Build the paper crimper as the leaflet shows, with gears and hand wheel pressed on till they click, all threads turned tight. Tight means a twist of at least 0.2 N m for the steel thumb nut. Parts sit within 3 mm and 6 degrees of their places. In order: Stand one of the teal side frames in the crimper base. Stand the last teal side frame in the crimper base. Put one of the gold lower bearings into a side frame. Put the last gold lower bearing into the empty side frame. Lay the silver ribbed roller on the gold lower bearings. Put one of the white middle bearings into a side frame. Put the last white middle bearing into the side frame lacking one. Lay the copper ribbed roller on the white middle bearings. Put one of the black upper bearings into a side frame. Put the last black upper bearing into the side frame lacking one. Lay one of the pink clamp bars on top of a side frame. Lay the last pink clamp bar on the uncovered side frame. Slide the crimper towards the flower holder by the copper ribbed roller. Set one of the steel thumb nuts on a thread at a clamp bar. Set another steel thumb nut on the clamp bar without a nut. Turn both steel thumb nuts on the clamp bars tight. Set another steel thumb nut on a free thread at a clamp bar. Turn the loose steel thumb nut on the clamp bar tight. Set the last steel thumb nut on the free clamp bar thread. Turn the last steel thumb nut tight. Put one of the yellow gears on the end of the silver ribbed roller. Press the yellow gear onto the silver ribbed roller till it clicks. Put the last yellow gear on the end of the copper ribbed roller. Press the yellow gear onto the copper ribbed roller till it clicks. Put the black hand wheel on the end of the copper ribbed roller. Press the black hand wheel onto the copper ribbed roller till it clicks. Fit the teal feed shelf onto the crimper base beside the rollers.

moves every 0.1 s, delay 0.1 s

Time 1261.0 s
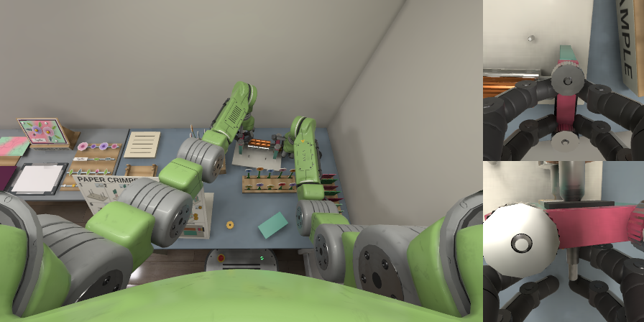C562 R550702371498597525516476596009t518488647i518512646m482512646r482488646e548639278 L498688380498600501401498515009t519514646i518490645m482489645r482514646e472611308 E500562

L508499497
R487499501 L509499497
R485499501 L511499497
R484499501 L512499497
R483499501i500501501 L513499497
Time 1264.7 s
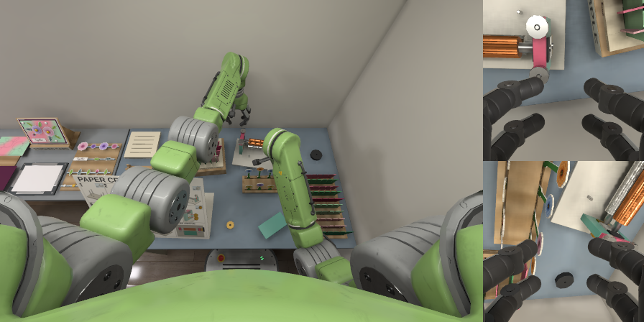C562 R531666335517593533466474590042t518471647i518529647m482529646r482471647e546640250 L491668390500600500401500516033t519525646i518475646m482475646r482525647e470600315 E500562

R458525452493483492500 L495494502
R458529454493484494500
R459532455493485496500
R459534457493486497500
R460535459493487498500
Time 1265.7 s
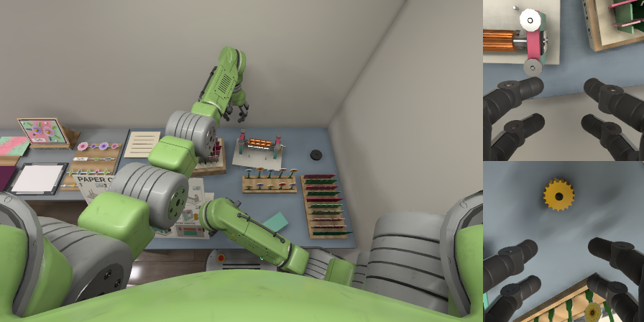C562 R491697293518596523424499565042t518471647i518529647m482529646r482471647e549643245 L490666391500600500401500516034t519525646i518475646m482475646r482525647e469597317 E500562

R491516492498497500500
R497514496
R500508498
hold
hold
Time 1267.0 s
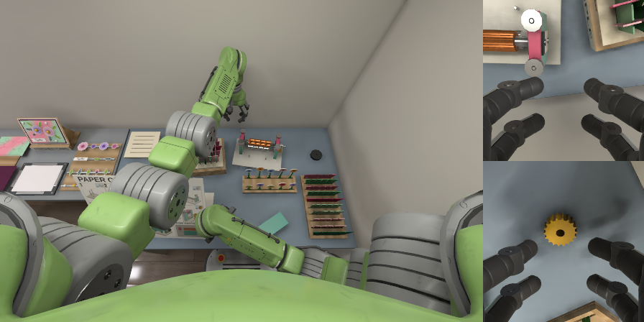C562 R489703291518596521423500564042t518471647i518529647m482529646r482471647e548644245 L490666391500600500401500516034t519525646i518475646m482475646r482525647e469597317 E500562

R500513497
R501514498501499500500
R500511499
R500507499
hold
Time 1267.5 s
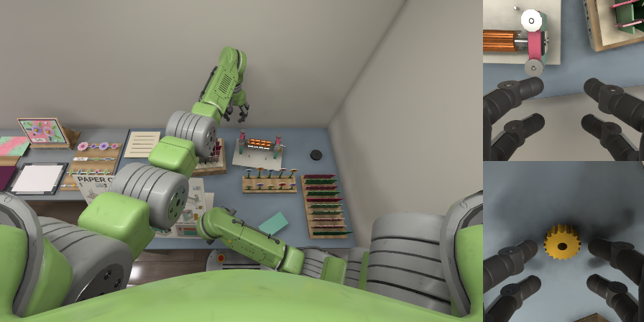C562 R489708290517596522422500563042t518471647i518529647m482529646r482471647e548644245 L490666391500600500401500516034t519525646i518475646m482475646r482525647e469597317 E500562

Ri500501500
hold
Rt500503500i500497500m500497500r500503500
Rt500505500i500495500m500495500r500505500
R500500499r500505500
Rt500505500i500495500m500495500r500505500
Rt500505500i500495500m500495500r500505500
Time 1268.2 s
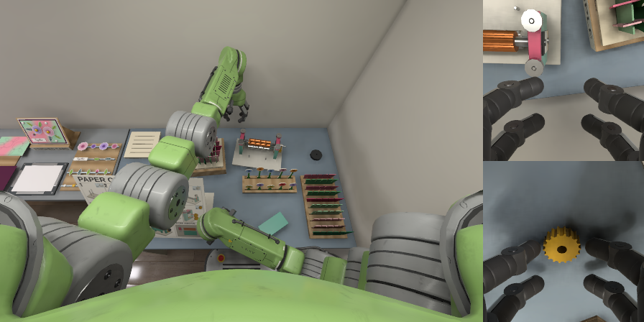C562 R489708290517596522422500563034t518475647i518525646m482525646r482475647e548644245 L490666391500600500401500516034t519525646i518475646m482475646r482525647e469597317 E500562

Rt500505500m500495500r500505500
Rt501506500i500495500m500495500r500505500
Rt501506500i500495500m500495500r500505500
Rt500501500i500501500m500495500r500505500
Rt500500499m500495500r500505500
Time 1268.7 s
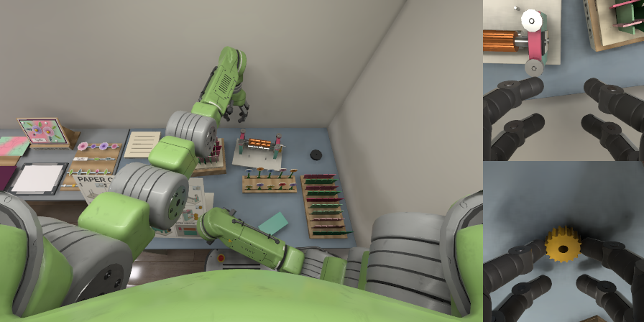C562 R489708290517596522422500563027t518479648i518522647m482518646r482482647e548644245 L490666391500600500401500516034t519525646i518475646m482475646r482525647e469597317 E500562

Rm500495500r500505500 L499500499
Rm500495500r500505500
Rm500495500r500506500
Rm500495500r500506500
Rm500495500r500506500
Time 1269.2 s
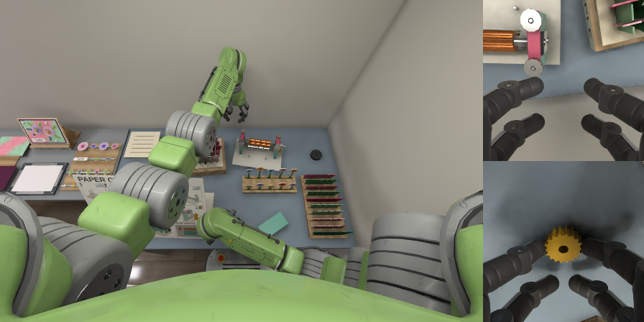C562 R489708290517596522422500563028t518478647i518522646m482511647r482489647e548644245 L490667391500600500401500516034t519525646i518475646m482475646r482525647e469597317 E500562

Rm500495500r500506500
Ri500499500m500499499r500502499
Rt500506498i500491498m500492496r500508496
Rt500511496i500484495m500485492r500515491
Rt500514495i500480493m500482490r500519490
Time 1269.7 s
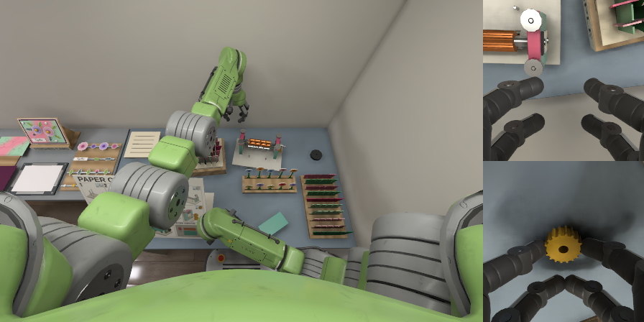C562 R489709290517596522422500563025t518480646i518521646m482506646r482495646e548644245 L490667391500600500401500516034t519525646i518475646m482475646r482525647e469597317 E500562

Rt500511496i500484494m500485492r500515492
Rt500507498i500490497m500491496r500509496
Rt500505499i500493498m500493498r500507497
Rm500493497
R500498499
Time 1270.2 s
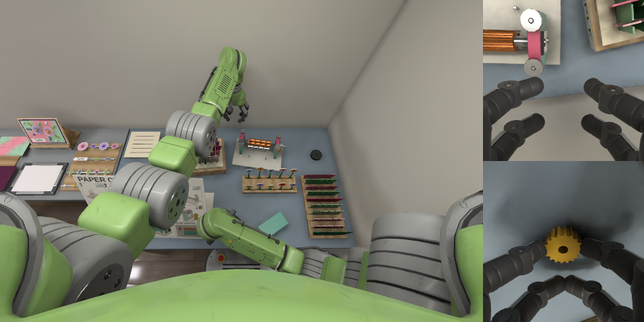C562 R489709290517596522422500563025t518480646i518521646m482507646r482495646e548644245 L490667391500600500401500516034t519525646i518475646m482475646r482525647e469597317 E500562

R500491499i500492498
R500483500
R502479501500501501500
R505478505500504502500
R513476514500508505500
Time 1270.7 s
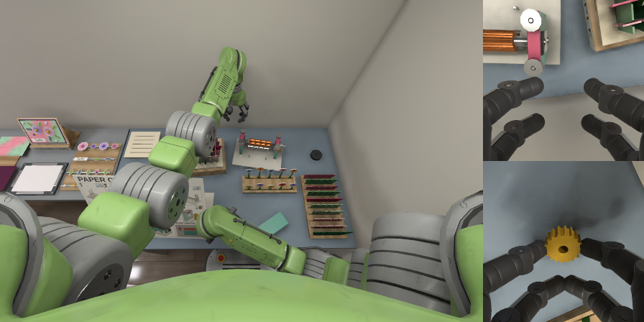C562 R490700291516596522423498564025t518480646i518521646m482507646r482495646e549644244 L490667391500600500401500516034t519525646i518475646m482475646r482525647e469597317 E500562

R520472523500511508500 L501499497
R526466532499514510500t500506498i500491497m500491496r500509496 L505503492
R531462537499517511500t500508497i500489496m500489495r500511495 L510508485
R533462540499518511500t500509497i500487496m500488494r500512494 L514514478
R534464542499518511500t500511496i500485495m500486493r500514493 L517516474
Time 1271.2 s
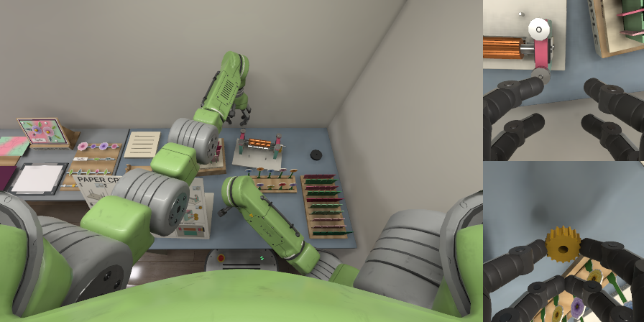C562 R502685306504598517441488580024t518480646i518520646m482506646r482495646e551642241 L493669388500600500401500516034t519525646i518475646m482475646r482525647e470600315 E500562

R535467544498518510500t500512496i500483494m500484492r500516492 L514517477
R537471545497519509500t500513495i500482493m500482491r500518490 L508516484
R538476546496519508500 L504514492
R540481548495518508500 L501512497
R542488548495517506500 L500507499
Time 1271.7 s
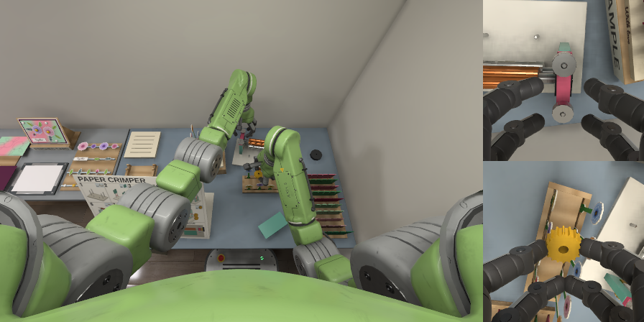C562 R523669332489599511477486596024t518481646i518520646m482506645r482495646e545639257 L498678380500600500401500516034t519525646i518475646m482475646r482525647e472610307 E500562

R543494548495516505500
R543502546495515503500
R543509544496514502500
R541515542496512501500
R538519539497511500500
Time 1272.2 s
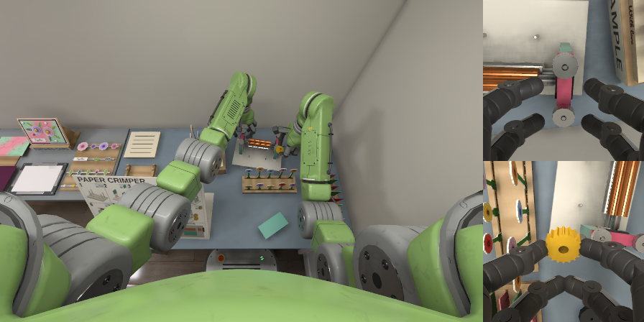C562 R543670354484599506502495600024t518481646i518520646m482506645r482495646e548635276 L498679379500600500401500516034t519525646i518475646m482475646r482525647e471610307 E500562

R532520532498509499500
R526520525498507499500
R518518517499505500500
R511517511500503500500
R504521504
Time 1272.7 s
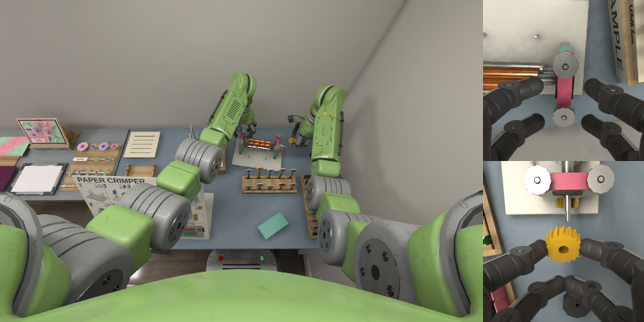C562 R559681369484599502515500599024t518481646i518520646m482506645r482495646e555629292 L498679379500600500401500516034t519525646i518475646m482475646r482525647e471610306 E500562

R500524500
R498521498
R498514499
R499507499t500511496i500485495m500485493r500515492
R499502499500501500500t500506498i500491497m500491496r500509496
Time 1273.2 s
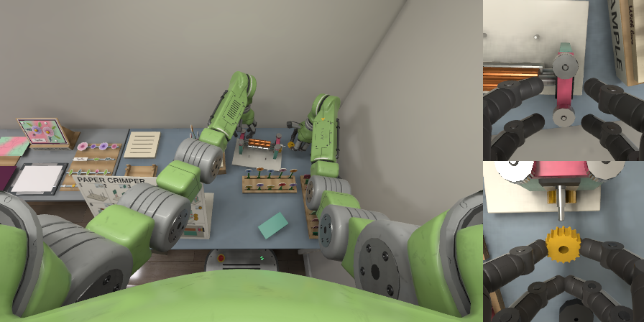C562 R559691370484599502515500599024t518481646i518520646m482506645r482495646e555630291 L498679379500600500401500516034t519525646i518475646m482475646r482525647e471610306 E500562

Rt500505498i500493498m500493497r500507497
hold
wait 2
R499498499
L498499499
hold
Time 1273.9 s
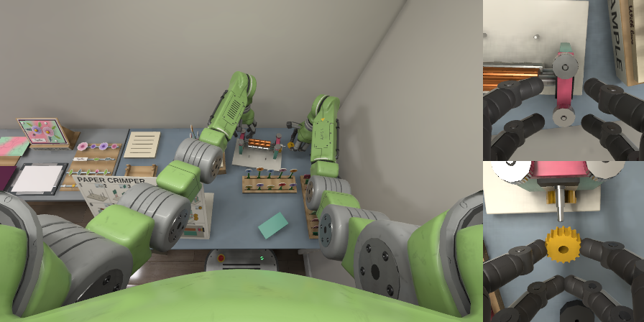C562 R559691370484599502516500599025t518480646i518521646m482506646r482495646e555630291 L498679379500600500401500516034t519525646i518475646m482475646r482525647e471610307 E500562

hold
hold
R496501498t500505499i500493498m500494497r500507497 L499505498
R494504498t500504499i500494499m500494498r500506498 L499511498
R494506498i500495499m500495498r500505498 L499515498
R495507499 L499515498
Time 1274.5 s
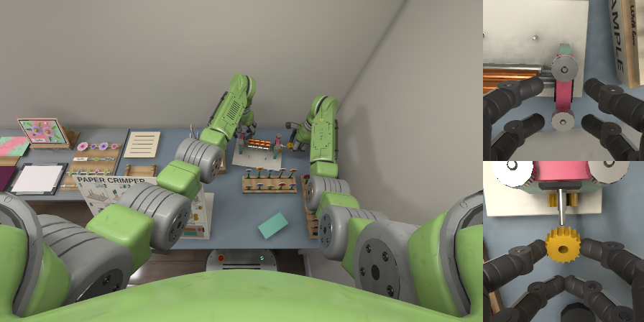C562 R558692369484599502516500599025t518480646i518521646m482507646r482495646e555631291 L498681379500600500401500516034t519525646i518475646m482475646r482525647e471611307 E500562

R497506499t500504499m500495498 L499513498
R497505499t500503499r500505498 L499510499501500499500
R496505499i500495499m500496498
R495504500
R495503500r500504498
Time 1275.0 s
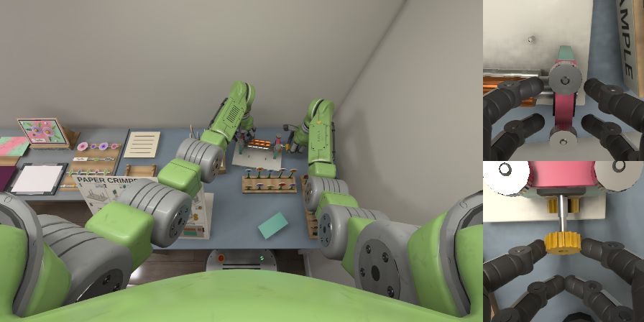C562 R556696369484599502516500599026t518480646i518521646m482507646r482494646e554631291 L498688379500600500401500516034t519525646i518475646m482475646r482525647e471611307 E500562

R495502499 L499500498
R497501499i500496499
hold
R503499498
R507498497
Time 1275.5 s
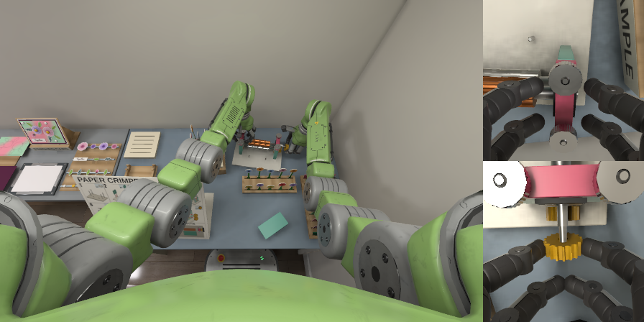C562 R555697370484599502516500599026t518480646i518521647m482507646r482494646e554631291 L498688379501600500401500516034t519525646i518475646m482475646r482525647e471611307 E500562

R507494498
R503491499
R500493499500499499500
R498497499
hold
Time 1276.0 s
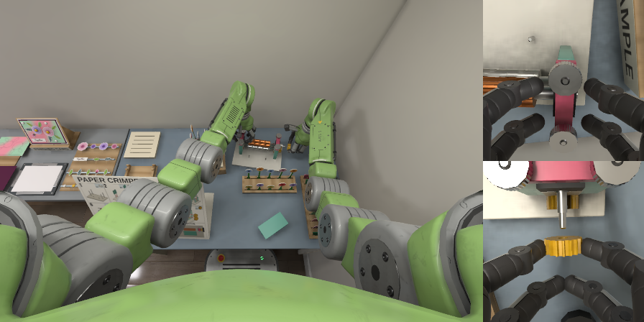C562 R557695369485599502516500599026t518480646i518521647m482507646r482494646e554631291 L498688379501600500401500516034t519525646i518475646m482475646r482525647e471611307 E500562

hold
hold
R496498499t500506498i499491497m500492497r500508496 Lt500495500i500505500m500504500r500494500
R494497499i499490497m500491496r500509496
R494497499t500507498m500490496r500510496 Lm500504500
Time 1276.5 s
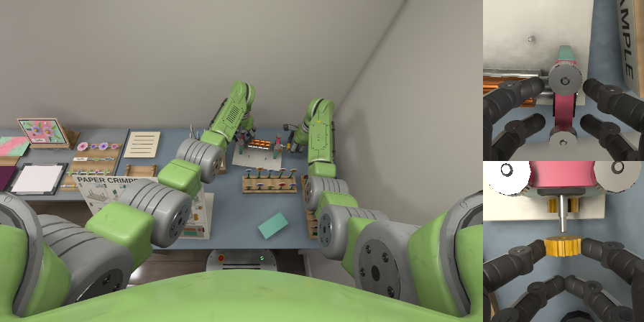C562 R556694369485599502515500599025t518480646i518521646m482507646r482495646e554631291 L498688379501600500401500516027t519521646i518478646m482478646r482521647e471611307 E500562

R496498500i499490497 Lt500495500i500505500m500504500r500494499
R496499500i499490497 Li500504500m500504500r500494499
R496499499i499490497 Lt500495500i500505500m500504500r500495500
R495499499 L499499499t500495500i500505500m500504500r500496500
R494499500 Lt500501500i500505500m500504500r500501500
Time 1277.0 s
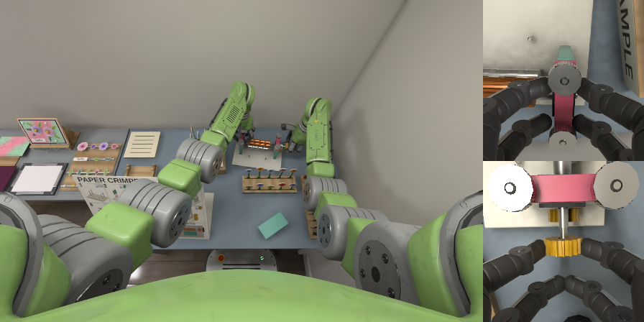C562 R554694370485599502516500599025t518480646i518521646m482507646r482495646e553631291 L498688379500600500401500516015t519515647i518484647m482483646r482515647e471611307 E500562

R493499500 Li500500501m500504500
R493499500 Li500499500m500504501
R493499500 Lt500497499i500504498m500503499r500496499
R493499500 Lt500490496i500514494m500511495r500487495
R493499500 Lt500485494i500521491m500518491r500479491
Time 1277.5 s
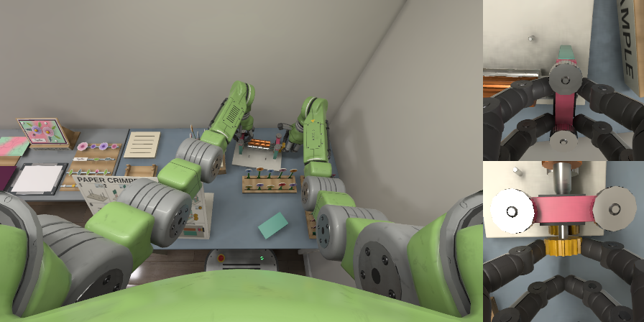C562 R550694370485599502516500599025t518480646i518521646m482507646r482495646e552631292 L498688379501600500401500516013t519515646i518486646m482486646r482515646e471611307 E500562

R493499500 Lt500489496i500516494m500515493r500483493
hold
Lr500485494
hold
hold
Rt500503499i500495499m500495498r500505498
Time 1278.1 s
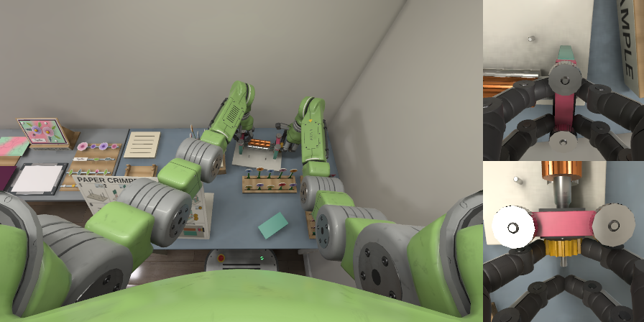C562 R549694371485599502515500599025t518480646i518521646m482507646r482495646e551631292 L498688379501600500401501516011t519514646i518487646m482487646r482514646e471611307 E500562

Rt499500500i500499500m500499500r500501500
Rt500499500i500501500m500501500r500499500
Rt500498500i500502500m500502500r500498500
Rt501498500i500502500m500502500r500498500
Rt500497500i500503500m500503500r500497500
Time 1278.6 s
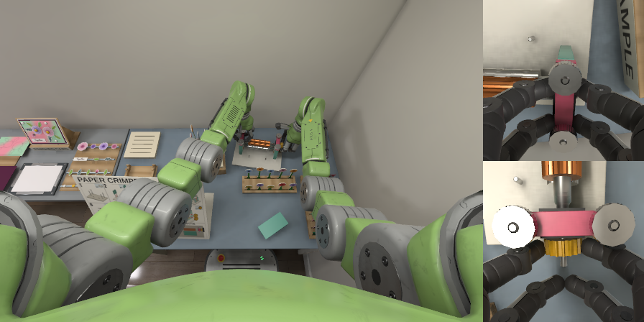C562 R549694371485599502515500599029t518478647i518523647m482508646r482493647e551631292 L498688379501600500401501516011t519514646i518487646m482487646r482514646e471611307 E500562

Rt500492500i500508500m500513500r500487500
Rt500493500m500517500r500481500
Rt500496500i500504500m500515500
Rt500501500i500500499
Ri500498500m500504500
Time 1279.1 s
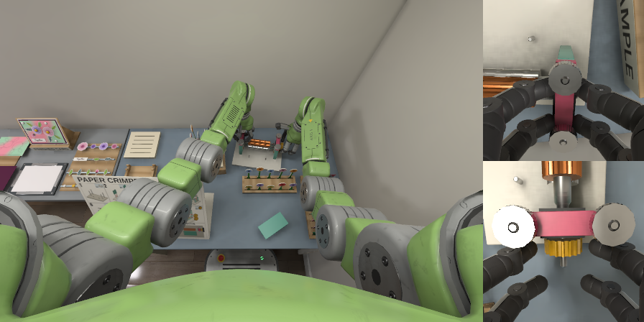C562 R549694371485599502515500599043t518470647i518530647m482525646r482475647e551631292 L498688379501600500401501516011t519514646i518487646m482487646r482514646e471611307 E500562

Rr500498500
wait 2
R501499498
R504499498
R506499498
R507499498
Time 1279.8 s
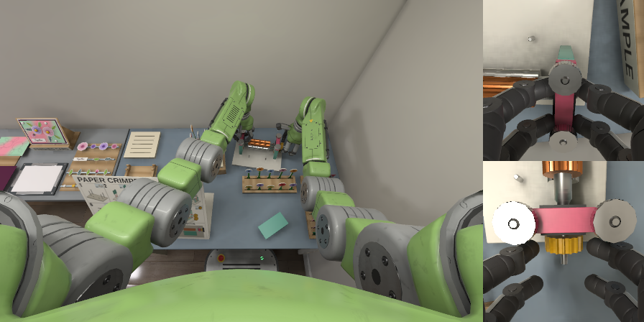C562 R550694370485599502516500599040t518472647i518528647m482527646r482473647e552631292 L498688379501600500401501516011t519514646i518487646m482487646r482514646e471611307 E500562

R506500498
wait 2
Li500516493m500514494r500484493
hold
Rt500506500i500494500m500495500r500506500 Lt500483492i500525487m500523488r500474487
Rt500511500i500489500m500489500r500512500 Lt500474486i500537477m500535478r500463477
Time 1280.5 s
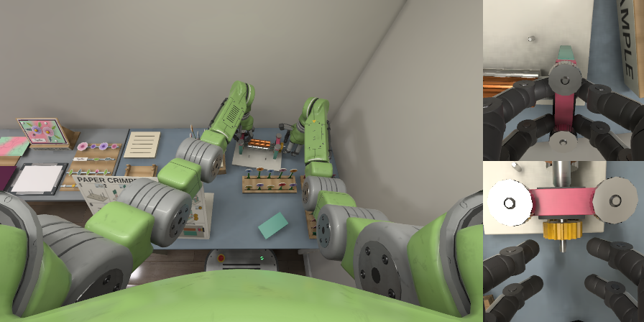C562 R552694370485599502515500599040t518472647i518528647m482527646r482473647e553631292 L498688379501600500401501516011t519514646i518487646m482487646r482514646e471611307 E500562

Rt500512500i500488500m500488500r500512500 Lt500472484i500540473m500538475r500460473
Rt500506500i500495500m500495500r500505500 Lt500473485i500539475m500537476r500461475
Rt500511496i500484494m500485494r500516494 Lt500475486i500536477m500536478r500464477
Rt500502500i500498500m500498500r500503500 Lt500471483i500540472m500540473r500460472
Rt500506498i500491497m500491497r500510497 Lt500475486i500536477m500536478r500464477
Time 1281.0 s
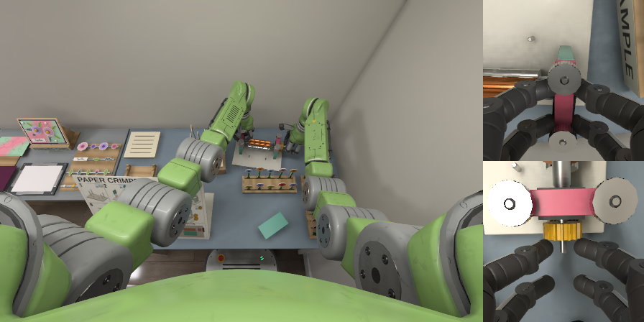C562 R552694370485599502515500599007t518488645i518511644m482511644r482489645e553631291 L498688379501600500401501516008t519513645i518489645m482487645r482512646e471611307 E500562

Rt500518491i500475486m500476487r500525486
Rt500531480i500459470m500459470r500541469 Lr500464476
Rt500525485i500466477m500468478r500532477
Rt500517491i500477488m500476486r500524485
Rt500507497i500484492m500484493r500516492
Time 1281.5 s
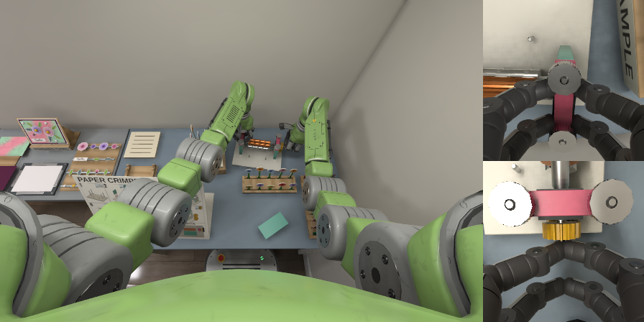C562 R552694371485599503515500599000t518497641i518505642m482505642r482496642e553631292 L498688379501600500401501516008t519513645i518489645m482487646r482513645e472611308 E500562

R500502498500500500500t500503500i500490496m500490497r500510496 Lt499472483i500540471m500541472r500459471
Rt500501501i500494498m500494498r500506498 Lt499468480i500544467m500544467r500456466
Rt500497502i500500501m500499500r500501500 Lt500473485i500538474m500539475r500461474
Rt500498502m500498500r500502500 Lt500475486i500536476m500536477r500464476
Ri500499500r500503499 Lt500472483i500540471m500540472r500460471
Ri500501501m500499500r500502500 Lt500469480i500544466m500544467r500456466
R498503498t500497502i500502501m500500501r500501500 Lt500466477i500547461m500547462r500453461
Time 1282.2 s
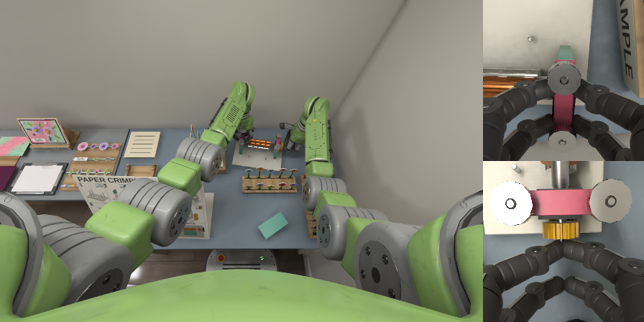C562 R552693371484599503515500599000t518495643i518505643m482507645r482494645e553631292 L498688379501600500401501516008t518513645i518489645m482487646r482513645e472611308 E500562

R496503498t500496502i500503501m500501500r500499500
R494503498i500503502m500501501
R494503499t500496502i500503501m500502500r500498500 L501499498
R494502499 L503499498
R494502499i500502501r500498501 L504499498
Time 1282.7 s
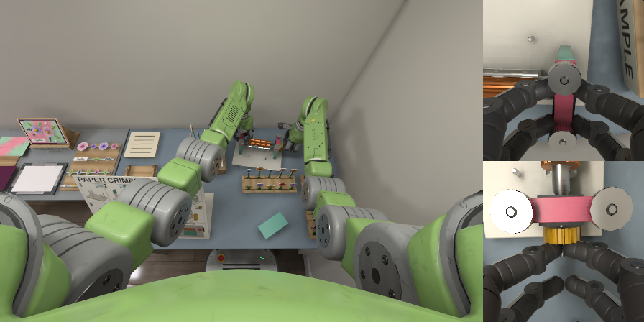C562 R551694371485599503516500599000t518492645i518508644m482509645r482492645e552631292 L498688379500600500401500516008t519513645i518489645m482488645r482513645e472611308 E500562

R493502499i500503502 L505499497
R491502499m500501501 L506499497
R490502499 L507499497
R489502499t501498502 L508499497
R488502500 L509499497
